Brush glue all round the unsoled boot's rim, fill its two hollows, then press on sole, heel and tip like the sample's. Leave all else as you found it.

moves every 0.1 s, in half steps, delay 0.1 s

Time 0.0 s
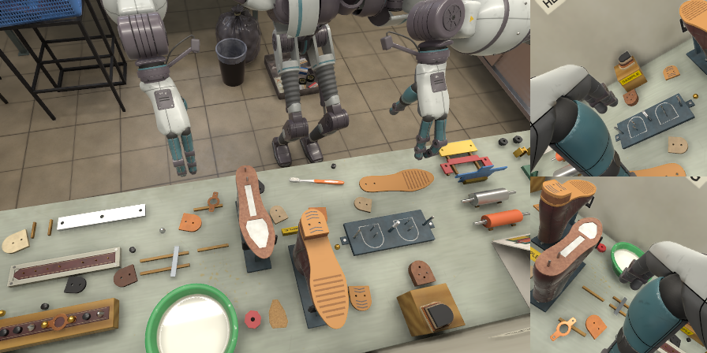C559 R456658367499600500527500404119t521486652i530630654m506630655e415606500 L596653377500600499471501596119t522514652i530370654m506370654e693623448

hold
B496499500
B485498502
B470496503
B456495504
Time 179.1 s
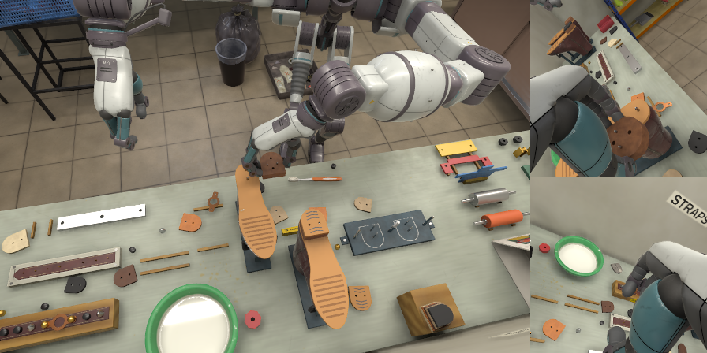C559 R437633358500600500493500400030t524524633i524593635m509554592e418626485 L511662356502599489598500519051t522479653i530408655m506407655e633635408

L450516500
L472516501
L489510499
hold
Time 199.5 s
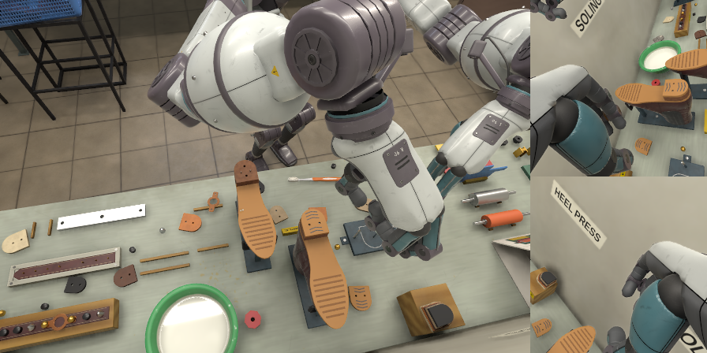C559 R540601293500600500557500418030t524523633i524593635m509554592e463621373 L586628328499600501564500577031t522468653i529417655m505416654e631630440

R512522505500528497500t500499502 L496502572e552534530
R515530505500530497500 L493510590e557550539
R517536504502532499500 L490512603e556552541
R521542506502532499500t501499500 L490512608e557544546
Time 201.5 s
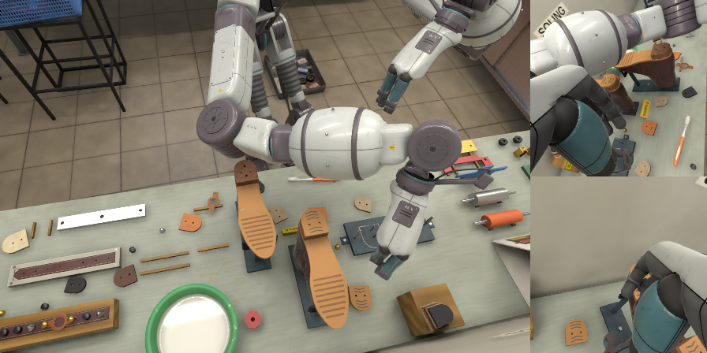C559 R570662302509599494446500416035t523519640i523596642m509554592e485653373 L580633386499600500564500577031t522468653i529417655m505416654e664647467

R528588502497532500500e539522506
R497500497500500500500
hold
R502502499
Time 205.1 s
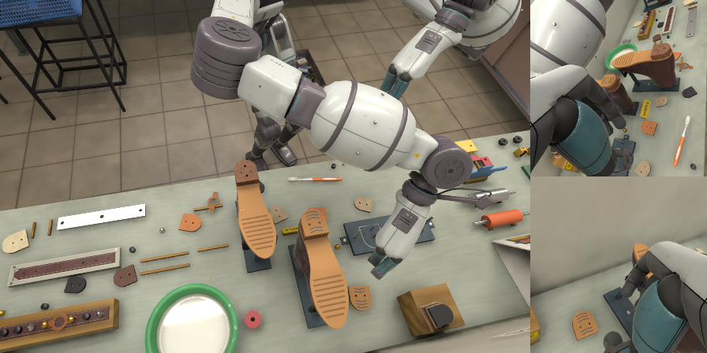C559 R576676303510599491429500429035t523519640i523596642m509554592e487600373 L580633386499600500564500577031t522468653i529417655m505416654e664647466

R513558502498526501500e546532495
R510562499497528500500e547530497
R509564498497526500500e546532498
R505568493499526498500
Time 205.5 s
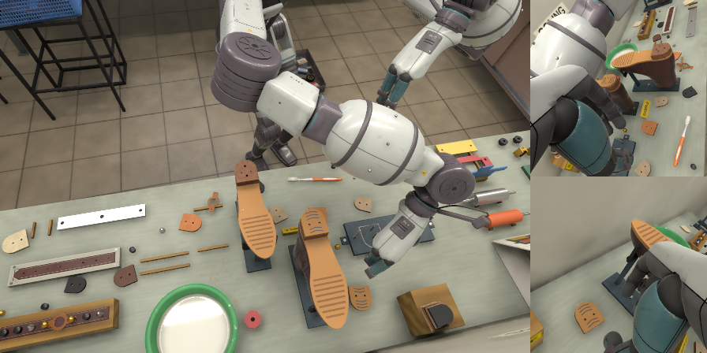C559 R578688303508599488417500444035t523519640i523596642m509554592e496607372 L580633386499600500564500577031t522468653i529417655m505416654e664647467

R501566489499526498500
R496566483497528500500
R493562480497528500500
R491558477497526500500e539542503
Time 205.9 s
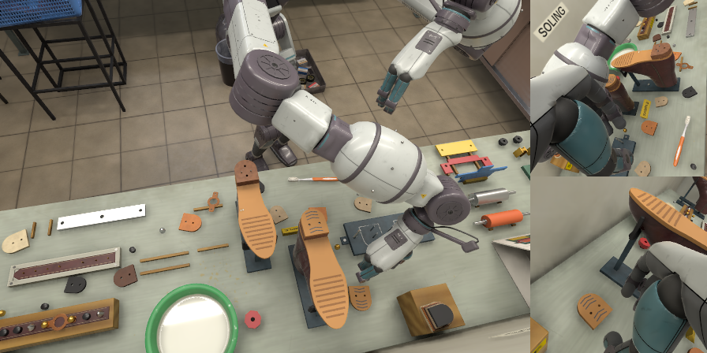C559 R578702301506599485407500462035t523519640i523596642m509554592e505617371 L580633386499600500564500577031t522468653i529417655m505416654e664647467

R488554474497526500500e539538506
R485546470497526500500
R483540467497524500500
R484532469496522501500
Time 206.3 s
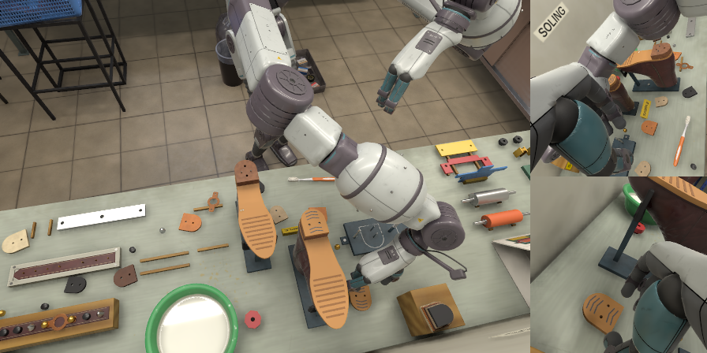C559 R576713296504599484402500479035t523519640i523596642m509554592e513626372 L580633386499600500564500577031t522468653i529417655m505416654e664647466

R487522472496520501500
R492512481497514500500
R495506488499508498500
R498502494500504500500
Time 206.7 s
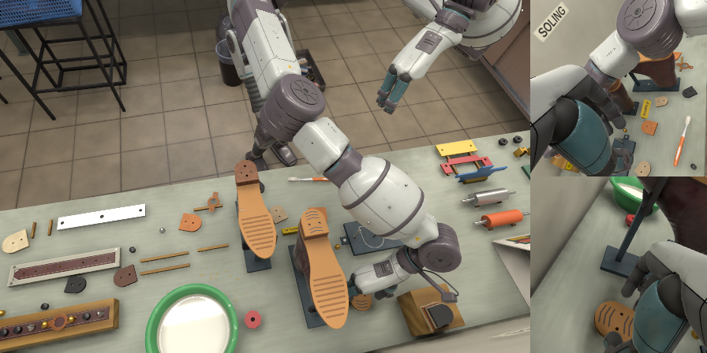C559 R573719289501598481400500496035t523519640i523596642m509554592e521633374 L580633386499600500564500577031t522468653i529417655m505416654e664647466

R499500498498502501500
hold
hold
hold
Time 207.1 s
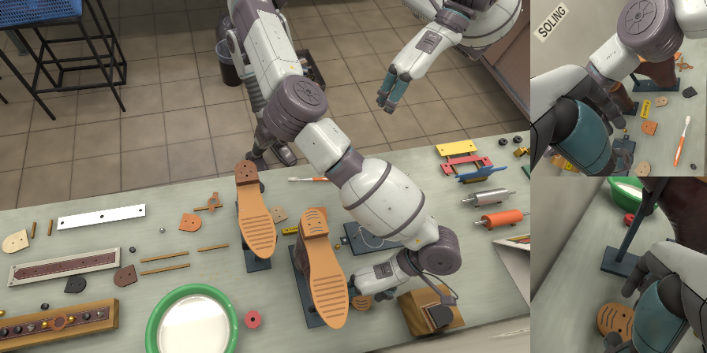C559 R572719288500598481400500498035t523519640i523596642m509554592e522634375 L580633386499600500564500577031t522468653i529417655m505416654e664647466

R500504500
R500508500
R500512503
R500512503
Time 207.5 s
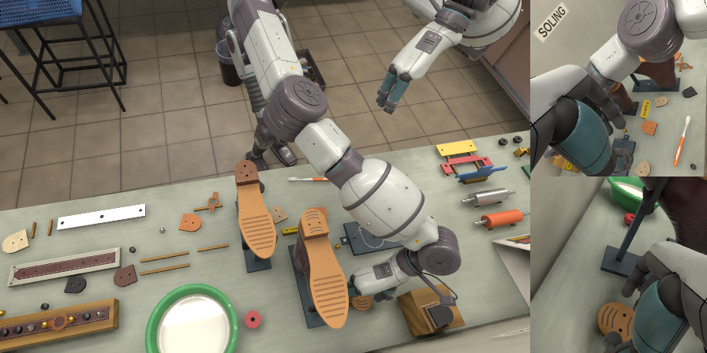C559 R572720288500598481400500498035t523519640i523596642m509554592e522635375 L580633386499600500564500577031t522468653i529417655m505416654e664647466

R501510502
R500510500
R500510500
R500510500
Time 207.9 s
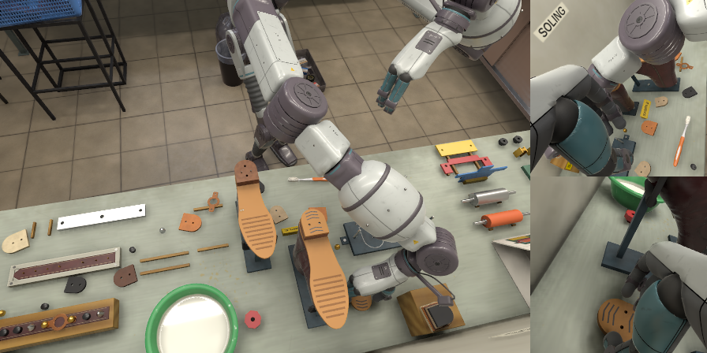C559 R572723289500598481400500498035t523519640i523596642m509554592e522636375 L580633386499600500564500577031t522468653i529417655m505416654e664647466

R502510499
R500510500
R500510500
R500500500
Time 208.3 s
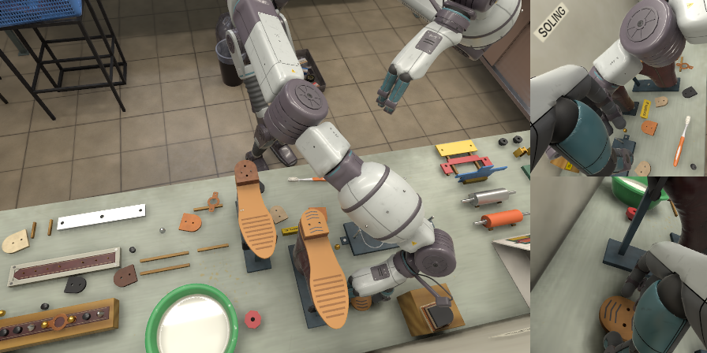C559 R572724289500598481400500498035t523520639i523596642m509554592e523638375 L580633386499600500564500577031t522468653i529417655m505416654e664647466

Rt499500501
hold
hold
hold
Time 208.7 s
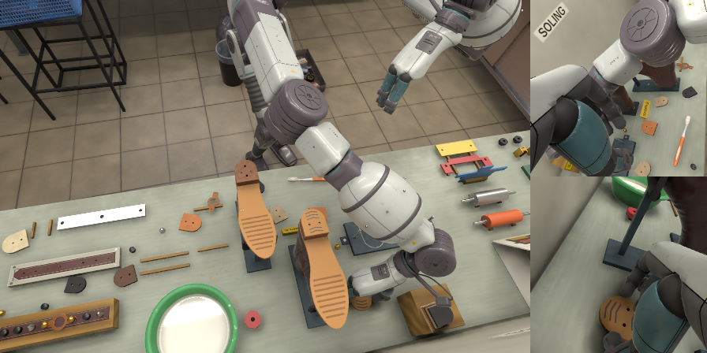C559 R573724289500598481400500498035t523519640i523596642m509554592e523637375 L580633386499600500564500577031t522468653i529417655m505416654e664647466

hold
R500506500t501503495i501498496
R500508500t501505493i501495493
R500506500t501505494
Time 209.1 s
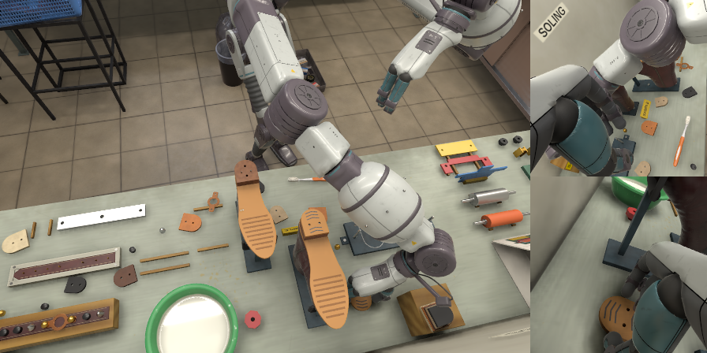C559 R572725289500598481400500498034t523520639i523595641m509554592e523638375 L580633386499600500564500577031t522468653i529417655m505416654e664647466

R500502500t500501502i500499501
Rt499502504i500497503m500500498
Rm500500496
hold
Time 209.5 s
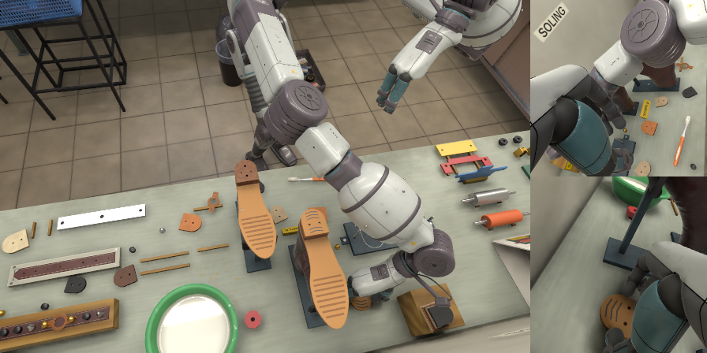C559 R572725289500598480400500498031t524523637i524594638m509554592e523638375 L580633386499600500564500577031t522468653i529417655m505416654e664647466

Rm500500497
hold
R500504500
Rm500500499
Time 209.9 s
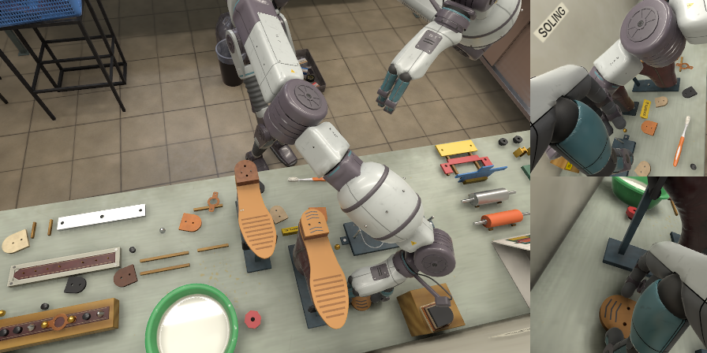C559 R573725289501598480400500498030t524524638i524594639m509555588e523638375 L580633387499600500564500577031t522468653i529417655m505416654e664647466

R500502500
R500498500
R500496500500500500500
R500492500t500502499i501497499
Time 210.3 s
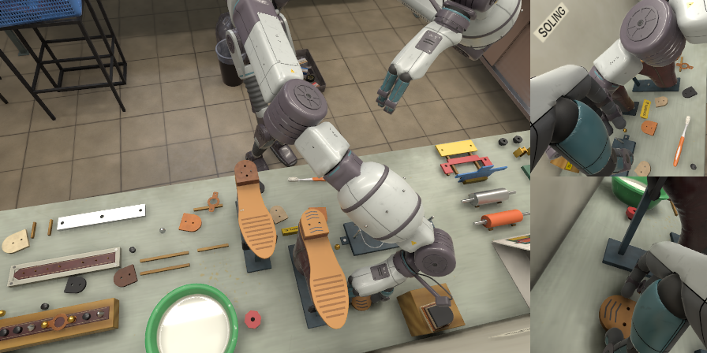C559 R572724289500598481400500498030t524524638i524593639m509555587e522638375 L580633386499600500564500577031t522468653i529417655m505416654e664647466

R498482501i500498499
R498476501
R500476500t500503499i500498499m500500499
R500480500i500497499m500500498
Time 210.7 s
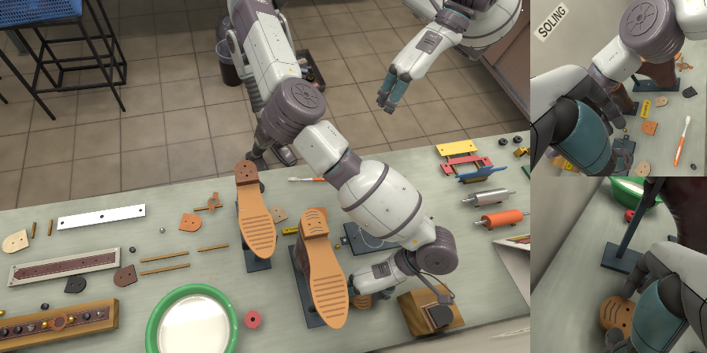C559 R572721289501598480400500498029t523524638i524592639m509555587e521636375 L580633386499600500564500577031t522468653i529417655m505416654e664647466

Rt501504499i501496499
Rt501505498i501495498m500500498
Rm500500498
R502500499t500506498i501494498m500500498
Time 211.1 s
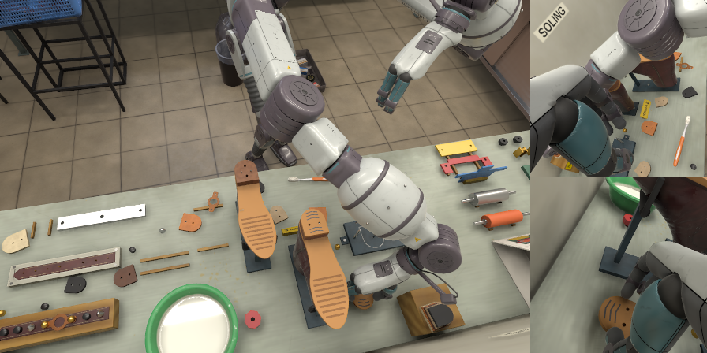C559 R572719289501598480400500498029t524524637i524592639m509555585e520634374 L580633386499600500564500577031t522468653i529417655m505416654e664647466

Rt500507498i501493498m500500498
Rm500501498
R500498503500498500500t500508498i501492498m500501498
R505492512500490500500
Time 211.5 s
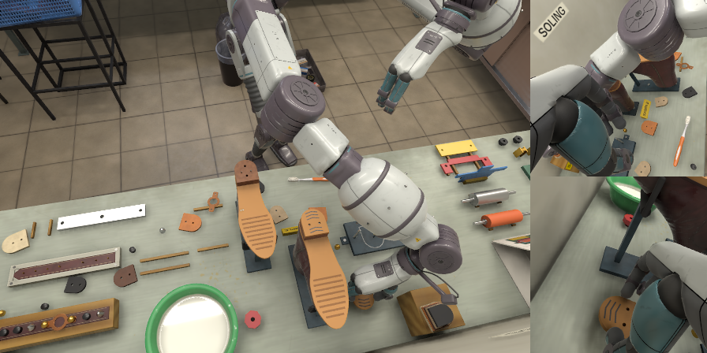C559 R573719289501598481400500498029t524524637i524592638m509555582e521634374 L580633386499600500564500577031t522468653i529417655m505416654e664647466

R509484523500482500500t500509497i501491497m500500498
R513474534500474500500e453460488
R516464537500468500500e448452489
R517456538500464500500e445448491
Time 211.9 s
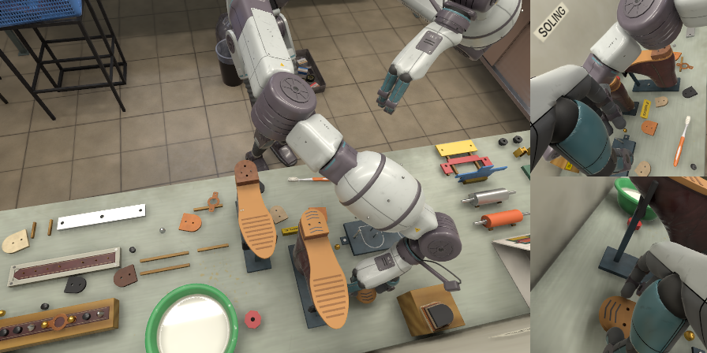C559 R575716293503598480401500485029t524524637i524592638m509556580e514629373 L580633386499600500564500577031t522468653i529417655m505416654e664647466

R515450540502464499500e448452492
R511444538503464500500e446448496
R507438536501462502500
R500432534500462500500
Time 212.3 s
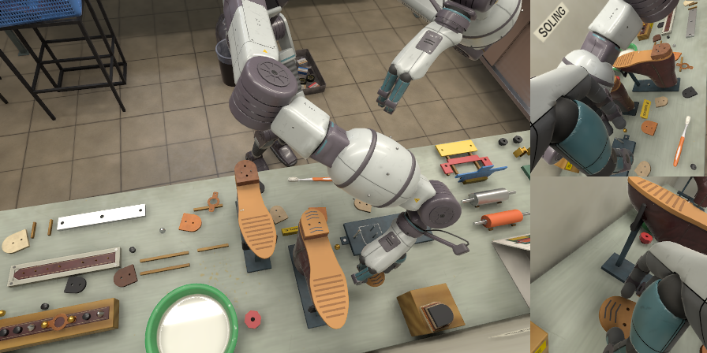C559 R578707301507598481407500463030t524524637i524592638m509555580e502618371 L580633386499600500564500577031t522468653i529417655m505416654e664647466

R493424529502462499500
R487422524502464499500e427450507
R480422523502464499500e423448511
R474420519500462500500e419454513
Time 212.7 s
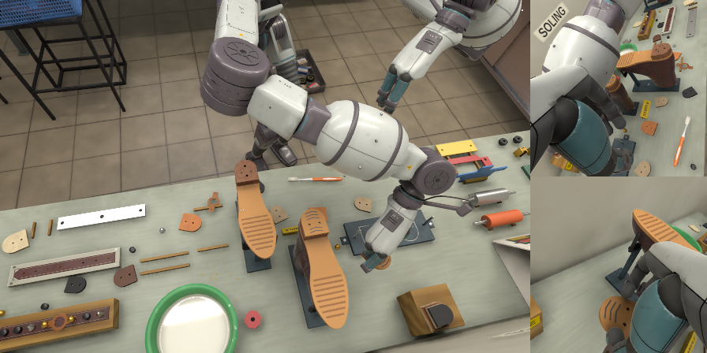C559 R577689308512598484424499435030t524524637i524592638m509555580e488608371 L580633386499600500564500577031t522468653i529417655m505416654e664647466

R467424517501462502500e414466516
R464424513502462499500e412466520
R459428514502464499500e409474523
R456436516500464500500e410486524
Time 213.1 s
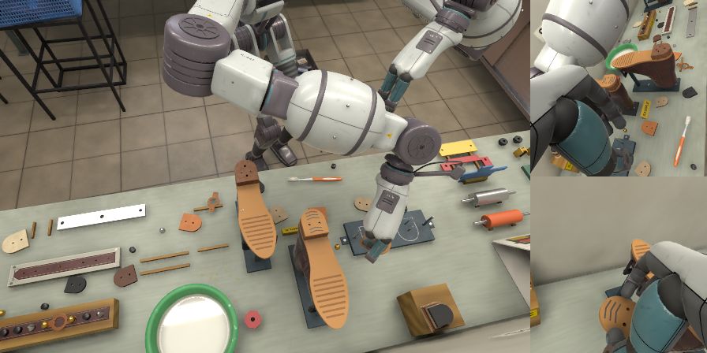C559 R571673312516598488445499417030t524524637i524592638m509555580e469599375 L580633386499600500564500577031t522468653i529417655m505416654e664647466

R456442516500462500500e408490528
R455450515502462499500
R453456516502462499500
R452462517500462500500
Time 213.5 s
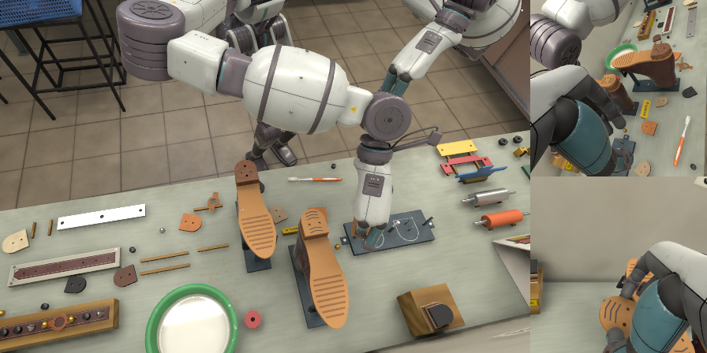C559 R561660316518598493470498405030t524524637i524592638m509555580e450596380 L580633386499600500564500577031t522468653i529417655m505416654e664647466

R450468519500462500500
R449476520502464499500
R450480522502464499500e423518539
R450484522502462499500
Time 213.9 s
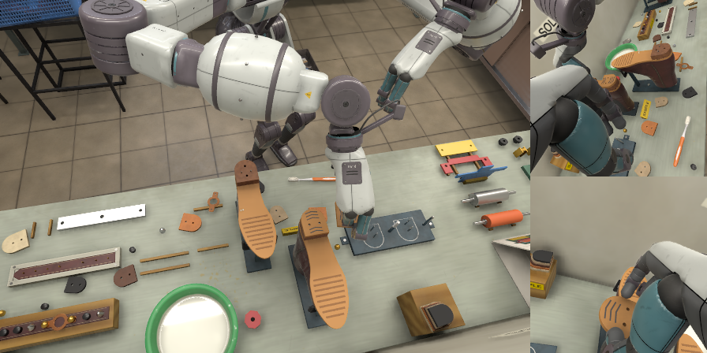C559 R551653320519598498498498400030t524524637i524592638m509555580e432600387 L580633386499600500564500577031t522468653i529417655m505416654e664647466

R450486522502462499500
R449492523502462499500
R451494523500462500500
R450500524500464500500
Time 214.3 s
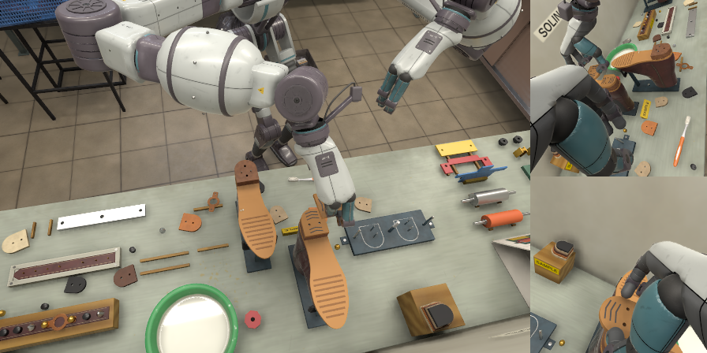C559 R540650326518598503526498403030t524524637i524592638m509555580e417606396 L580633386499600500564500577031t522468653i529417655m505416654e664647467

R451502526502464499500
R450502527502462499500
R451504529502462499500
R451508529502462499500
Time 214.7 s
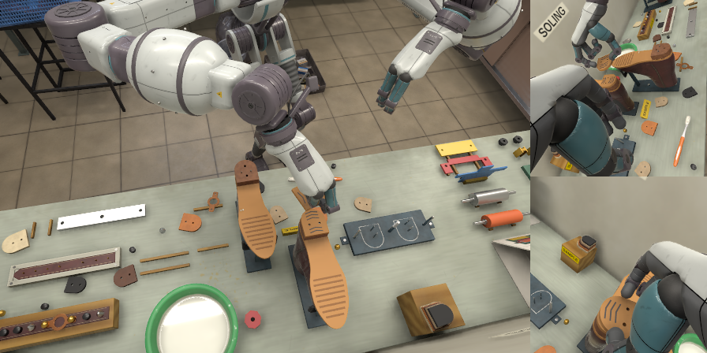C559 R529650331517598508552498414030t524524637i524592638m509555580e406613404 L580633386499600500564500577031t522468653i529417655m505416654e664647466

R454510529502462499500
R454510529501462502500
R453510532501464502500
R453512532503464500500
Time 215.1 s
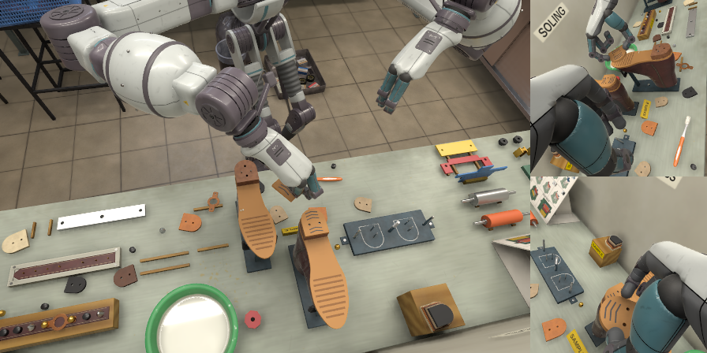C559 R519652338514598512574498432030t524524637i524592638m509555580e399619411 L580633386499600500564500577031t522468653i529417655m505416654e664647466

R455514533503462500500
R458516531503462500500
R461516531503462500500
R461516531501462502500
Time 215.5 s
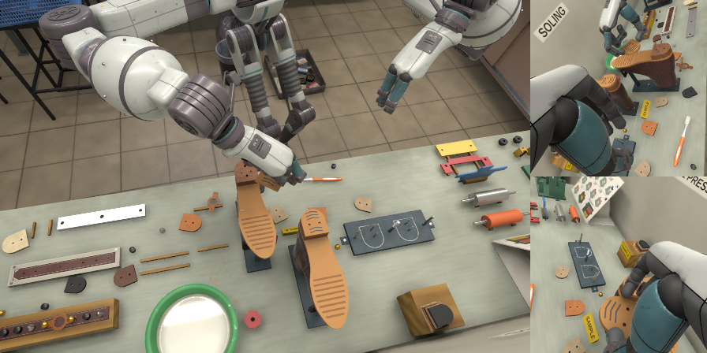C559 R509655345510598515589498455030t524524637i524592638m509555580e394623417 L580633386499600500564500577031t522468653i529417655m505416654e664647466

R462518530501462502500
R465520530503462500500
R468520527504462502500
R471520525503462503500
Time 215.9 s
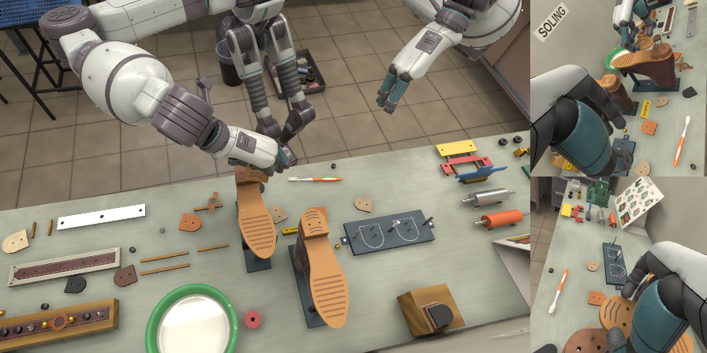C559 R501659352506598517598497482030t524524637i524592638m509555580e392625420 L580633386499600500564500577031t522468653i529417655m505416654e664647466

R475520524501464502500
R480520520501468502500
R485518516503472503500
R491516508503480503500
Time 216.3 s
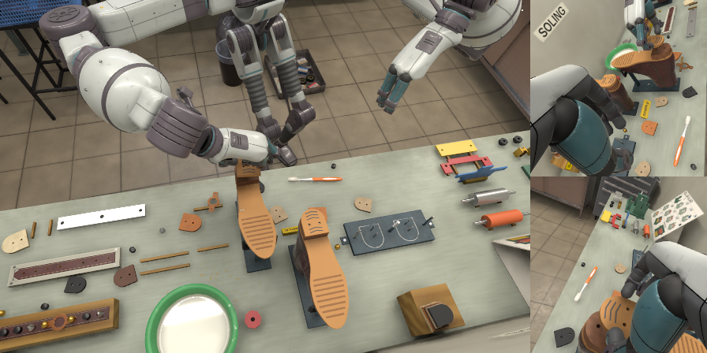C559 R495662356502598518600497505030t524524637i524592638m509555580e392626420 L580633386499600500564500577031t522468653i529417655m505416654e664647466

R495514504501488502500
R498508501500494500500
hold
R500500500501498502500
